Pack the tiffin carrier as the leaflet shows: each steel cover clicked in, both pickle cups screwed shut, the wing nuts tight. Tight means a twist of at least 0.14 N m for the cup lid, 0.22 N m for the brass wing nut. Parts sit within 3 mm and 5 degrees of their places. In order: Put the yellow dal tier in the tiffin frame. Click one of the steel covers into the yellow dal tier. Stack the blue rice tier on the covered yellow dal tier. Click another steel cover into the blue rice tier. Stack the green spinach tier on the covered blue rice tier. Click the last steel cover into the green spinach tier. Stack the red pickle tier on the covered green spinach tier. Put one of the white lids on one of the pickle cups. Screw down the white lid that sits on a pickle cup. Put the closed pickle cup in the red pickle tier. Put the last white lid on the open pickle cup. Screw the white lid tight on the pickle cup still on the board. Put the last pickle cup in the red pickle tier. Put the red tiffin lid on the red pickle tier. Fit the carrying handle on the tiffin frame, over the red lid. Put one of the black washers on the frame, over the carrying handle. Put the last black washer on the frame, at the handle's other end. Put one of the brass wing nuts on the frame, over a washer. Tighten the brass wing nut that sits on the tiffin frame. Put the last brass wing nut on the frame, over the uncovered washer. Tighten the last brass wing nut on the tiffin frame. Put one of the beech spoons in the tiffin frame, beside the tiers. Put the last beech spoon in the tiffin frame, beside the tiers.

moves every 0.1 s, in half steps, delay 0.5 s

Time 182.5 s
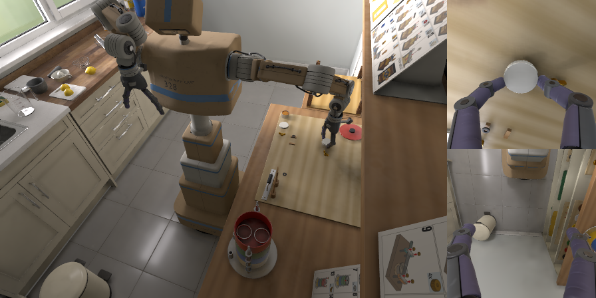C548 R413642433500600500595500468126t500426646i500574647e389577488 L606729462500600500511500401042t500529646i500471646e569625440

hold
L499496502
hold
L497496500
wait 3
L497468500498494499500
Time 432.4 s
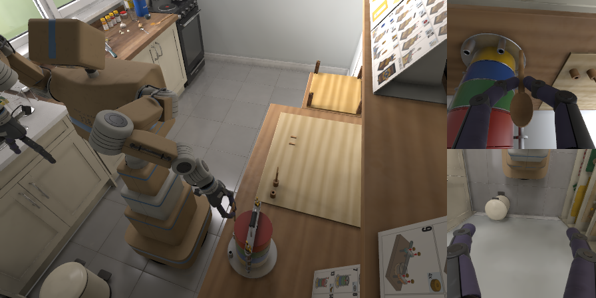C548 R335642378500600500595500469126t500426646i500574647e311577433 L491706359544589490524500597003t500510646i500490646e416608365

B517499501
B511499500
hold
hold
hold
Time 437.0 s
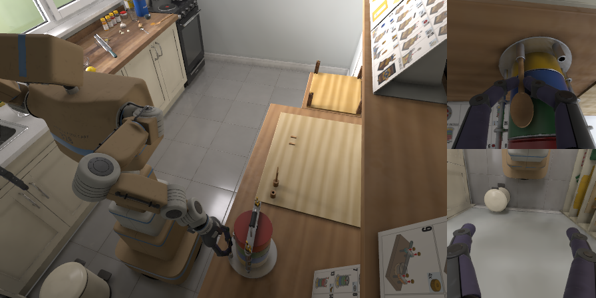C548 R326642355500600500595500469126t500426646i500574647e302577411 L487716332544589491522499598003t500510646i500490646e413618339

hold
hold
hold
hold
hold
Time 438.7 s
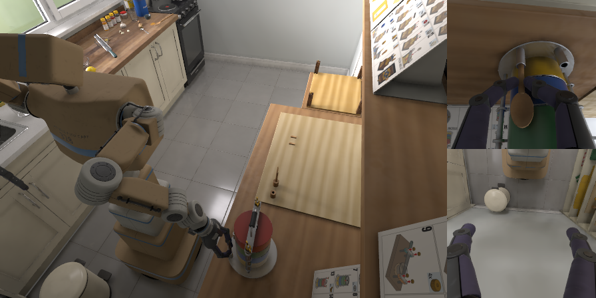C548 R326642355500600500595500469126t500426646i500574647e302578411 L487720332544589490522499598006t500511646i500489646e413621338

L492492504
L482486506
L472480508
L466470511
L464462512
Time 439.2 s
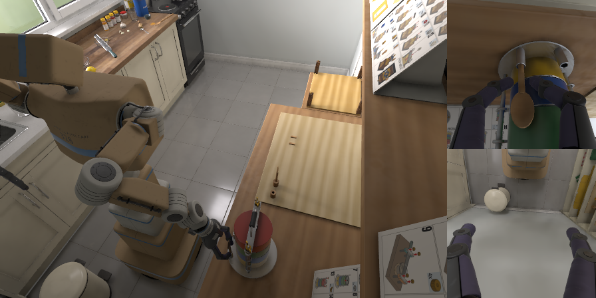C548 R326642355500600500595500469126t500426646i500574647e302577411 L487720332544589491522499598022t500520646i500481646e413621338

L466458511t500510500i500490500
L472462508t500514500i500486500
L482472506i500487500
L491484505
hold
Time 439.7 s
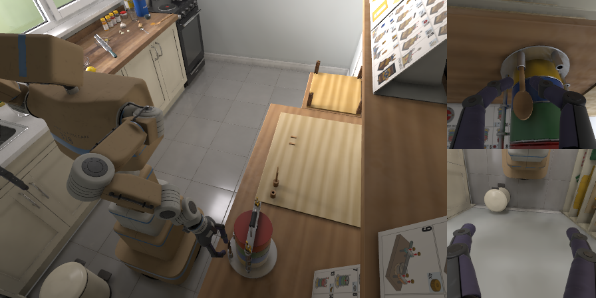C548 R326642355500600500595500469126t500426646i500574647e302577411 L482716333545589490522500598022t500520646i500481646e408617340

hold
hold
L495476506497504500500t500491500i500510500
L493458512497510500500t500489500i500512500
L490464518500514500500t500488500i500512500
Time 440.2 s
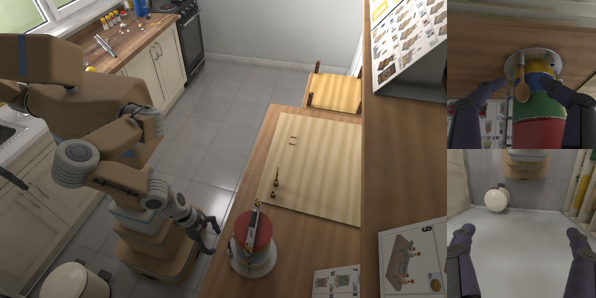C548 R326642356500600500595500469126t500426646i500574647e302578411 L476708335544589490522500598048t500533646i500468647e401611345

L490484518500516500500t500498500i500503499
L494496511500510500500t500494498i500509497
Lt500499500i500503500
L497498503t500493499i500509498
Lt500491498i500513496
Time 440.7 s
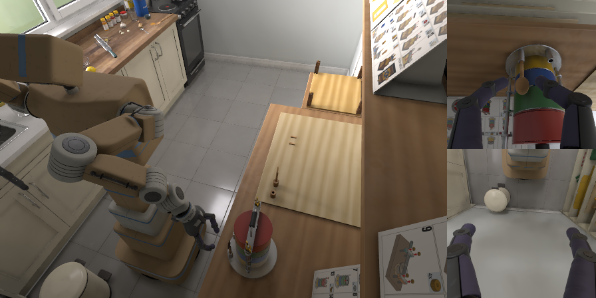C548 R326642355500600500595500469126t500426646i500574647e302577411 L475703336544589487527501596033t500525646i500476647e400607346

Lt500499500i500501500
Lt500503501i500494502
B498500500
B490501500
Lt500501501i500498501 B480502500
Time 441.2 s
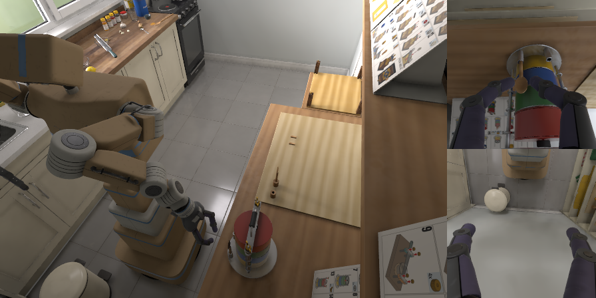C548 R326642355500600500595500469126t500426646i500574647e302578411 L474703338543589485532500595017t500518645i500484645e400605347

B470503499
B460505499
B451506499
B443506499
B439507499
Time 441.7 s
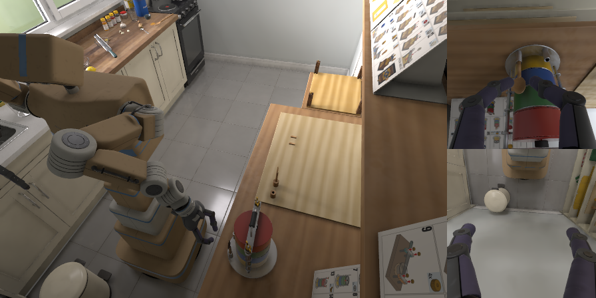C548 R327642357500600501595500469126t500426646i500574647e303577413 L475703339543589485532500595021t500519646i500481646e401605349

B435507499
B433507499
B431508499
B433508498
B436507498
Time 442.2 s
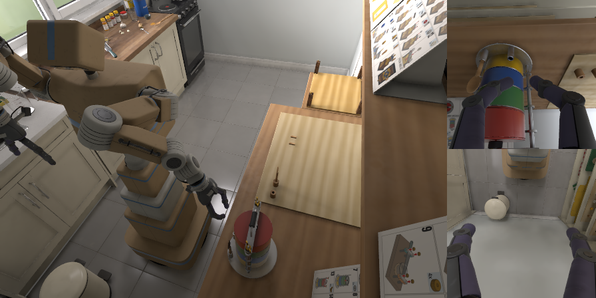C548 R338642381500600500595500469126t500426646i500574647e312577434 L485703363543589485532500595022t500520646i500481647e410605370

B441506499
B447506499
B457505499
B466504500
B476502500
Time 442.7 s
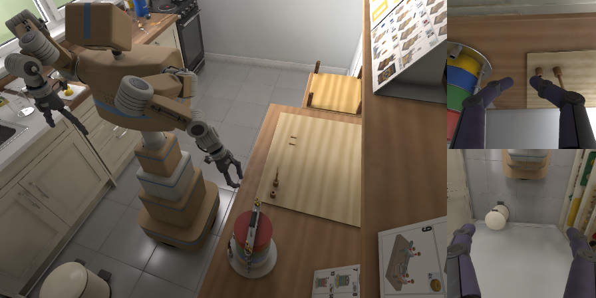C548 R352642414500600500595500468126t500426646i500574647e327577466 L499703394543589485533500594022t500520646i500481647e424605402

B487501500
hold
hold
hold
hold
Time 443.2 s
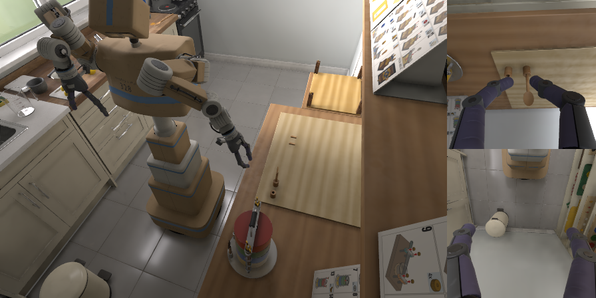C548 R361642435500600500595500468126t500426646i500574647e338578489 L509703416543589485533500594022t500520646i500481647e434605425

hold
hold
hold
hold
hold
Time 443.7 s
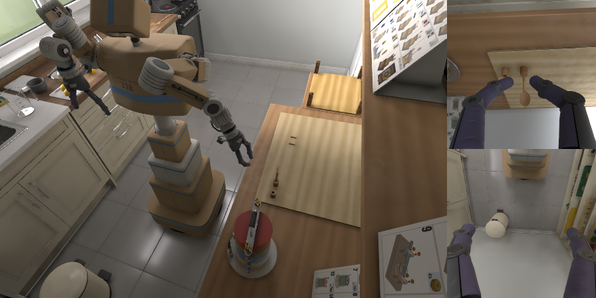C548 R362642436500600500595500468126t500426646i500574647e339578493 L509703417543589485533500594022t500520646i500481647e436605428

hold
L520496498
L540496492
L560498484
L568498480500498500500
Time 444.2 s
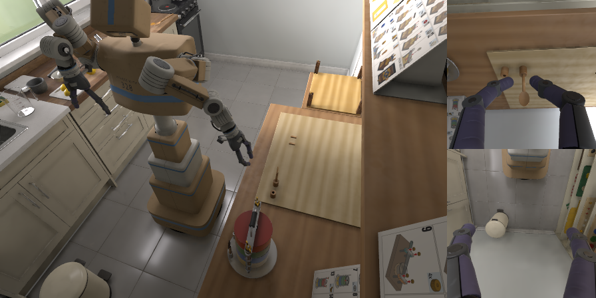C548 R362642437500600500595500468126t500426646i500574647e339578493 L509703417543589485533500594022t500520646i500481647e436605428

L558496486
L540494492
L518494497
hold
hold
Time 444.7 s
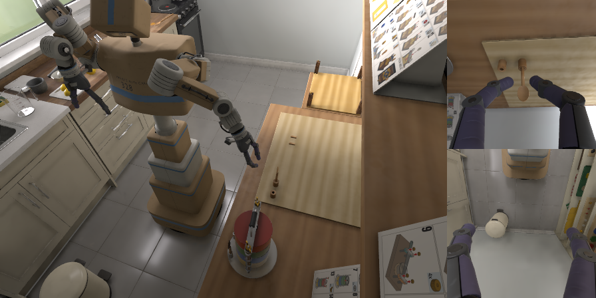C548 R362642437500600500595500468126t500426646i500574647e339578493 L519703414542589485533500594022t500520646i500481647e444606425

hold
L511522499
L522544495
L528548492
L528542492
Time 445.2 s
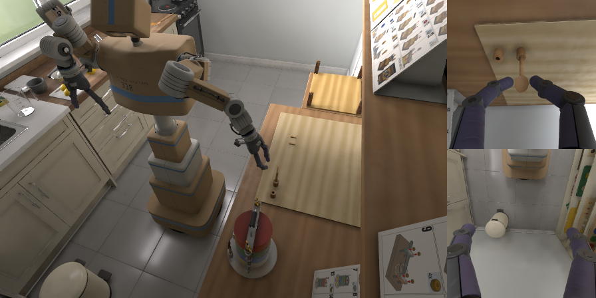C548 R362642437500600500595500468126t500426646i500574647e338577493 L527703412543589485532500595022t500520646i500481647e452607423

L526534493
L525530495
L521520496
L514510499
L506502499
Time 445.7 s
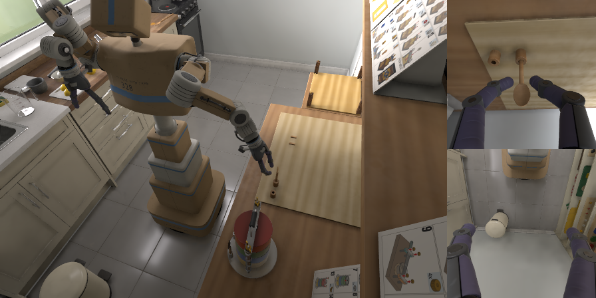C548 R362642437500600500595500468126t500426646i500574647e339578493 L532712410543589486532500595022t500520646i500481647e457613420

hold
hold
Lt500494500i500505500
hold
L500498503t500494500i500505500
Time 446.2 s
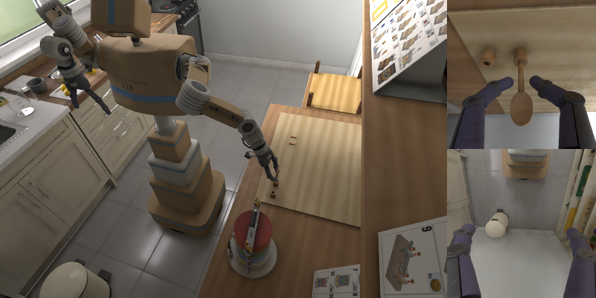C548 R362642437500600500595500468126t500426646i500574647e338577493 L537718408543589485532500595022t500520646i500481647e463620418

Lt500494500i500505500
Lt500495500i500505500
Lt500494500i500505500
Lt500498499i500502499
Lt500494497i500509496
Lt500490494i500516492
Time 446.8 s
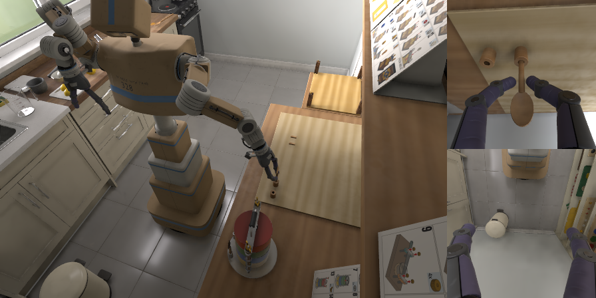C548 R362642437500600500595500468126t500426646i500574647e338577493 L537718408543589485532500595012t500514646i500485647e464621418

Lt500487493i500520490
Lt500488494i500519491
hold
hold
hold
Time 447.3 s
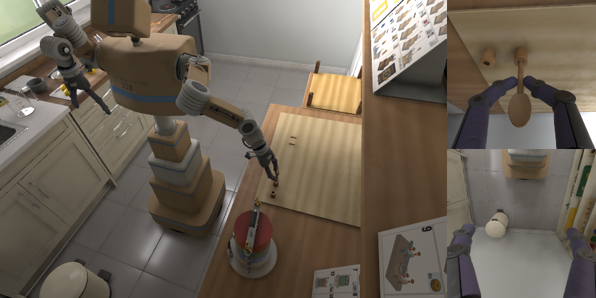C548 R362642437500600500595500468126t500426646i500574647e338577493 L537718408543589485532500595006t500510646i500488647e464621417

L497476503
L497454503501498498500
L493442505501496498500e487456513
L484442507500496500500
L455460520500494500500
L425480532500494500500
L411492536500494500500
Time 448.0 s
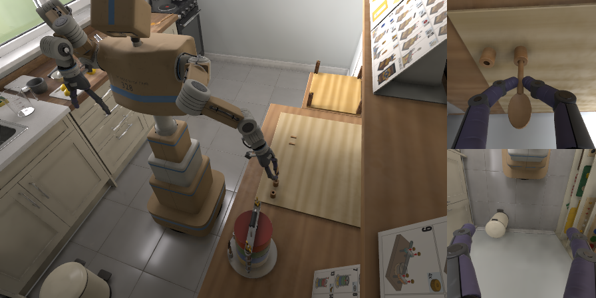C548 R362642437500600500595500468126t500426646i500574647e338577493 L537717408543589485532500595003t500509645i500489646e463620418

L414494536500494500500
L430496528500494500500
L451496522
L476498514
hold
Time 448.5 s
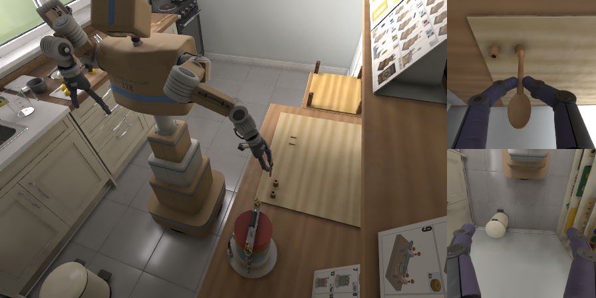C548 R362642437500600500595500468126t500426646i500574647e338577493 L528706412544589487528500596003t500509645i500489646e453610421

hold
L499496502
hold
B503500500
B508499500
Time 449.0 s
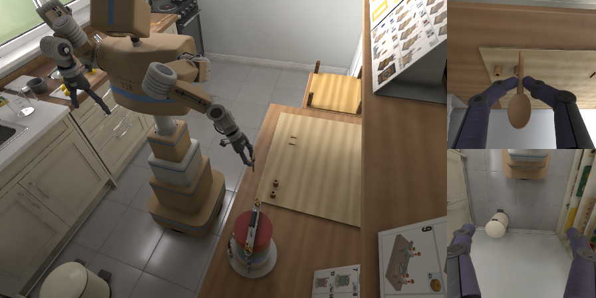C548 R362642437500600500595500468126t500426646i500574647e339578493 L513706418545589488525500597003t500509645i500489646e438609425

B514499500
B520499501
B526498501
B531497501
B535497501
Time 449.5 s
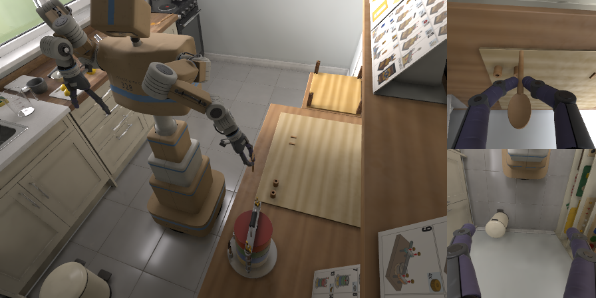C548 R362642437500600500595500468126t500426646i500574647e338577492 L513706418544589489525500597003t500509645i500489646e438609425

B539497501
B541497501
B544497501
B546496501
B546496501
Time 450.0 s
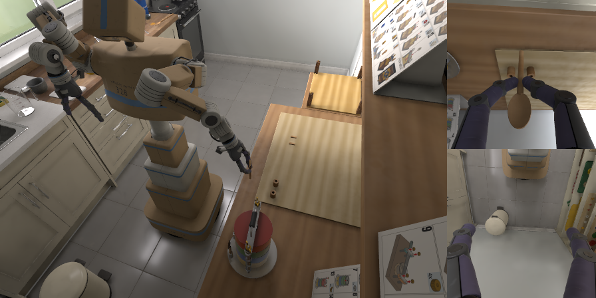C548 R358642426500600500595500468126t500426646i500574647e334578481 L508706407544589489525500597003t500509645i500489646e433609415

B545496501
B544497501
B542497501
B540497501
B537497501
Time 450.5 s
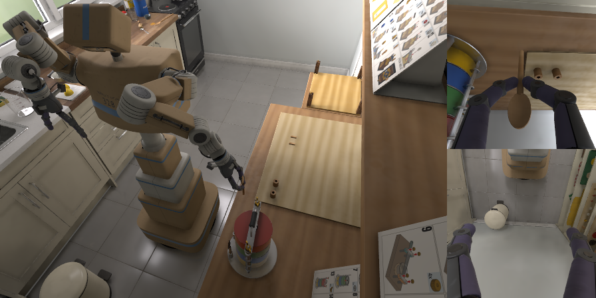C548 R349642405500600500595500469126t500426646i500574647e325578460 L500706387544589489524500597003t500509645i500489646e425609394

B532497501
B527498501
B522499501
B517499500
B511499500
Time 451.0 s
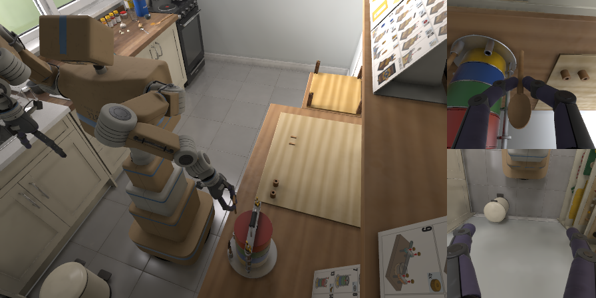C548 R341642383500600500595500469126t500426646i500574647e317577439 L492706366544589489524500597003t500509645i500489646e417609373

hold
hold
hold
hold
hold
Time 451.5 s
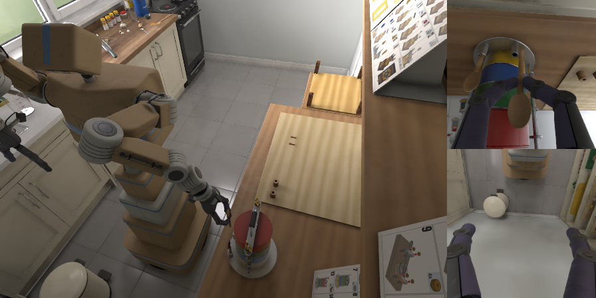C548 R336642371500600500595500469126t500426646i500574647e311577427 L487706354544589489524500597003t500509645i500489646e412609360

L511498493
L522496489
L526496487500502500500
L520496491
L511496496t500489495i500520490
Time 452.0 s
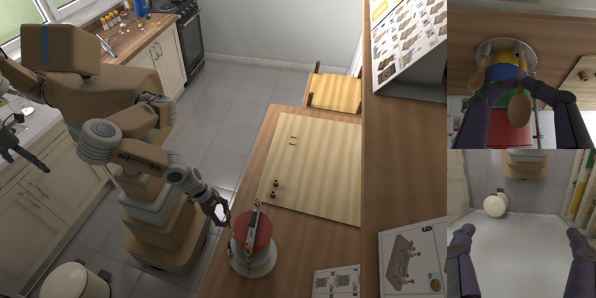C548 R335642370500600500595500469126t500426646i500574647e311577425 L486706353544589489524500597003t500509645i500489646e411609359

hold
hold
hold
L499502502
L499508502500498500500
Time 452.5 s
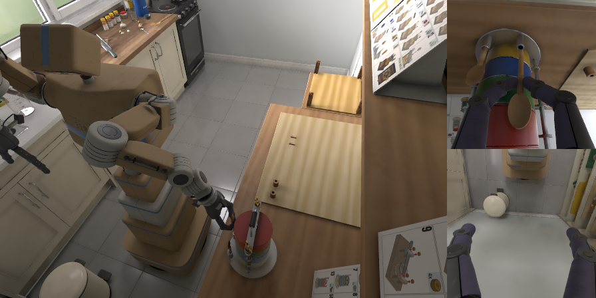C548 R335642370500600500595500469126t500426646i500574647e311577425 L491706350544589489524500597003t500509645i500489646e416609358

R499498504 L496510502
L495508503500498500500
L497504503
hold
L499498504
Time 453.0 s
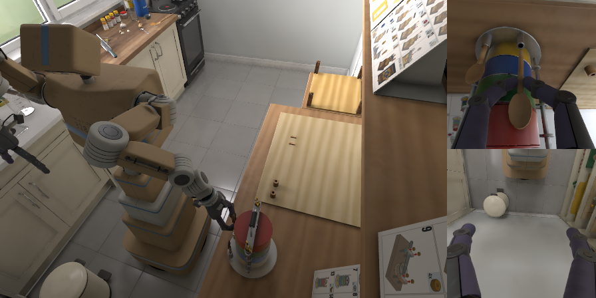C548 R335642370500600500595500469126t500426646i500574647e311577425 L492706349544589489524500597003t500509645i500489646e416610358

hold
hold
hold
L499498502
L499502502
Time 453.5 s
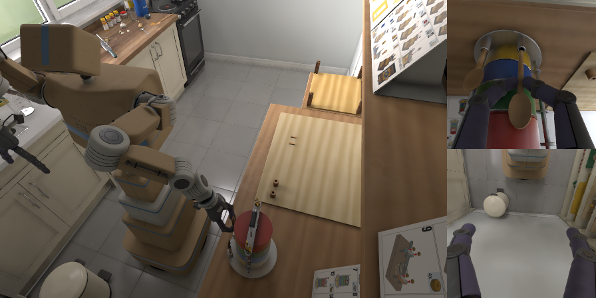C548 R335642370500600500595500469126t500426646i500574647e311577425 L491709349544589490523500597003t500509645i500489646e416612357

L497504503
L497502503
L499500502
L499500502
L499502504
L499502504
L500504503
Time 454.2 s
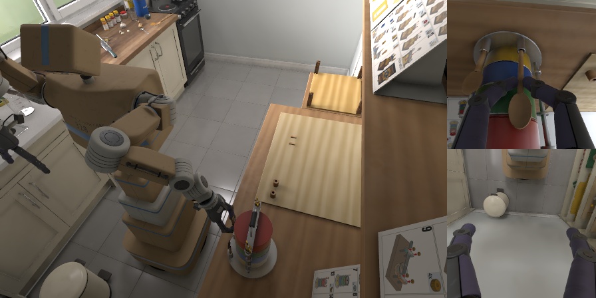C548 R335642370500600500595500469126t500426646i500574647e311577425 L491710349544589490523499597003t500509645i500489646e416613356

L500506503
L499508504
L499508504
L499508504
L499508504
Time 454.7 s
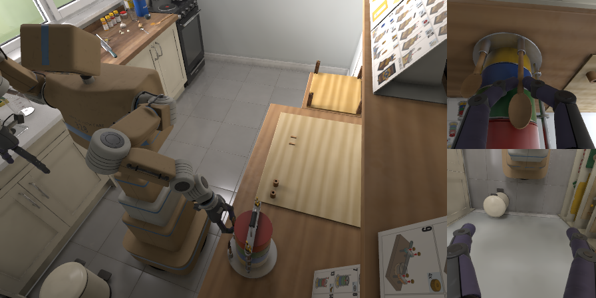C548 R335642370500600500595500469126t500426646i500574647e311577425 L491711349544589490523500597003t500509645i500489646e416614356

L499508504
L499508504
L499508504
L500508503
L500508503
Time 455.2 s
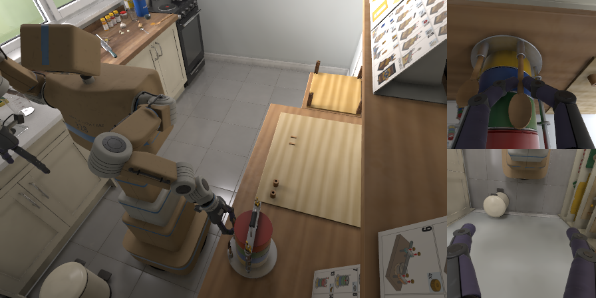C548 R335642370500600500595500469126t500426646i500574647e311577425 L491714350544589490523500597003t500509645i500489646e417616355

L497508503
L497508503
L499508502
L500506503
hold
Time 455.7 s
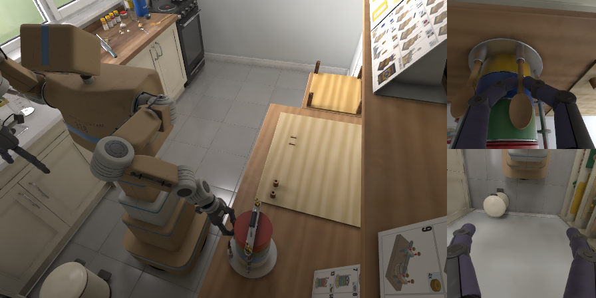C548 R335642370500600500595500469126t500426646i500574647e311577425 L492717350544589490523500597003t500509645i500489646e417619354

hold
Lt500491496i500516493
Lt500497499i500506498
Lt500501500i500499500
Lt500503500i500497500
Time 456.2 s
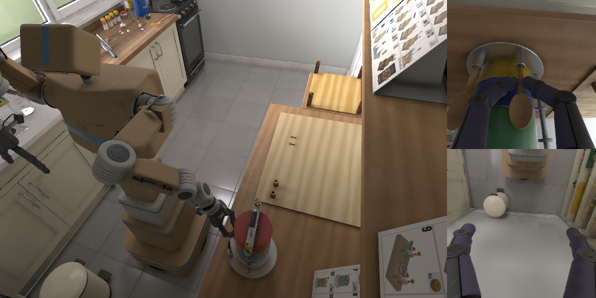C548 R335642370500600500595500469126t500426646i500574647e311577425 L492720350544589490523500597003t500509645i500489646e418622353

Lt500505500i500495500
Lt500509500i500492500
Li500494500
Li500497500
L497496503
L492494504
L486490504
L478482508
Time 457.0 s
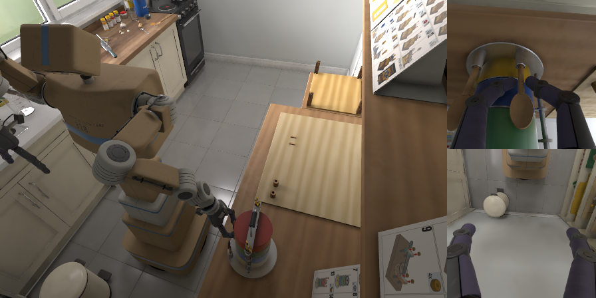C548 R335642370500600500595500469126t500426646i500574647e311577425 L492720350544589490523500597014t500515646i500484646e418622353

L468474510
L463466511
L463460514500498500500t500505500i500494500e470458524
L473458527t500514500i500486500e478458523
L484462541
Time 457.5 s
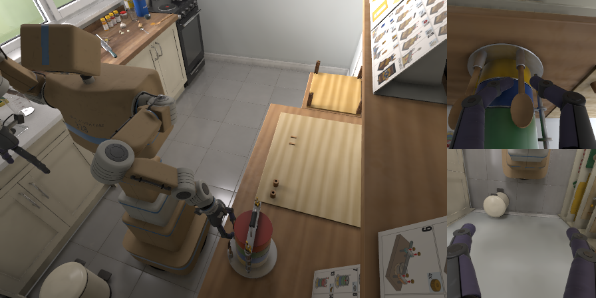C548 R335642370500600500595500469126t500426646i500574647e311577425 L490719350544589490523500597022t500520646i500481646e416621354

L493474543
L499484536i500496500
L504490529
L503492528
L503492528
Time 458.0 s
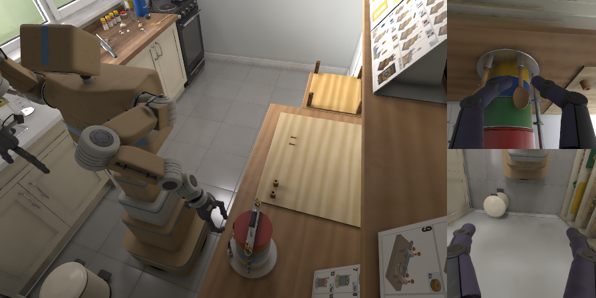C548 R335642370500600500595500469126t500426646i500574647e311578425 L482711354545589490523500597032t500525646i500477646e408612359

L512492539501496498500e563446508
L509492533502498501500e637386535
L498492512499502502500e624402542
Le552460525
hold
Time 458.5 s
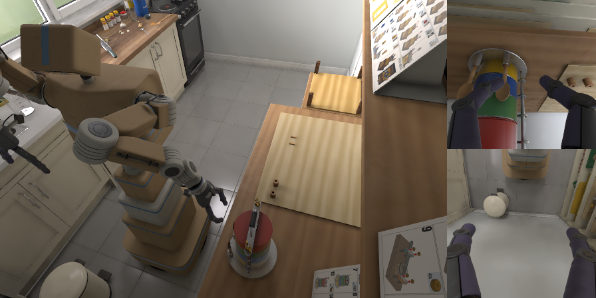C548 R335642370500600500595500469126t500426646i500574647e311578425 L482707362544589490523500597050t500534646i500468646e409608360

hold
hold
hold
hold
hold
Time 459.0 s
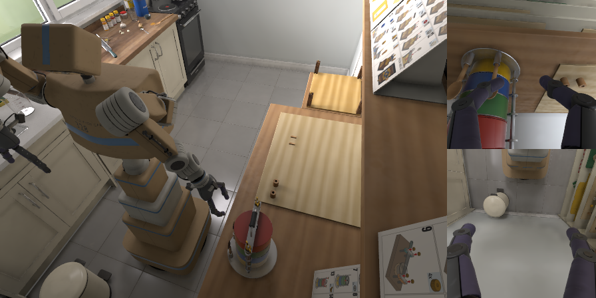C548 R336642370500600500595500469126t500426646i500574647e311577425 L483706367544589490523500597050t500534646i500468646e431591366

L504478517504500514500e555458537
L512456533507500526500e602420586
L517440552506500533500e605412625
L515432567507500532500e562428626
L510440557507500532500e526456591
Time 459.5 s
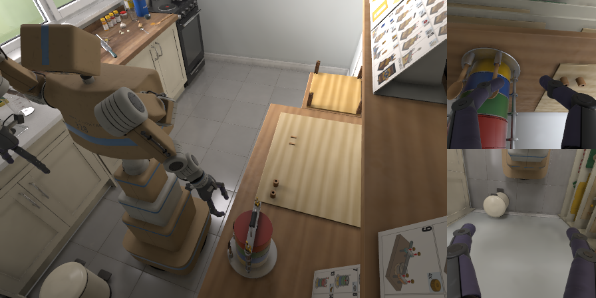C548 R335642370500600500595500469126t500426646i500574647e311578425 L483706367544589490522500597050t500534646i500468646e431591366

L507454539509500530500e511480550
L505474519505500519500e505494519
L502488507502500507500e502500501
Le501502496
hold
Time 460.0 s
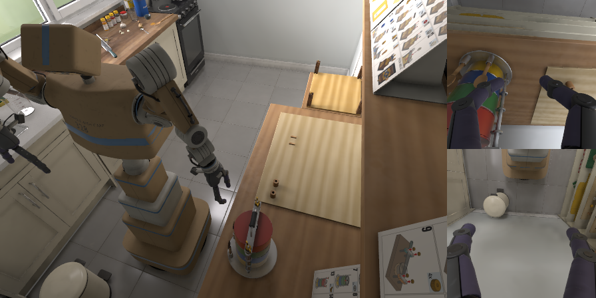C548 R336642370500600500595500469126t500426646i500574647e311577425 L486695376524597494523500597050t500534646i500468646e449574390

hold
hold
hold
hold
hold
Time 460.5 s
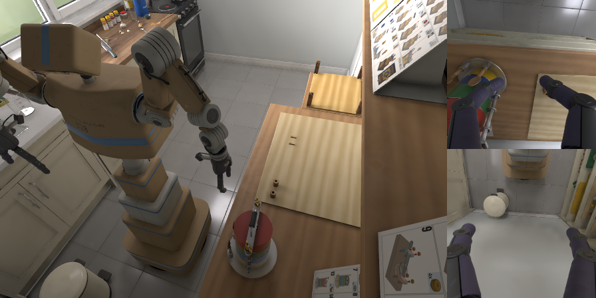C548 R335642370500600500595500469126t500426646i500574647e311578425 L486690381510600498523500597050t500534646i500468646e451571397

hold
hold
hold
hold
hold
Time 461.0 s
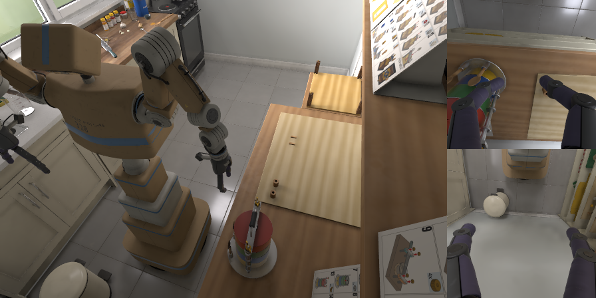C548 R335642370500600500595500469126t500426646i500574647e311577425 L486690381510599498523500597050t500534646i500468646e451571397

hold
hold
hold
hold
hold
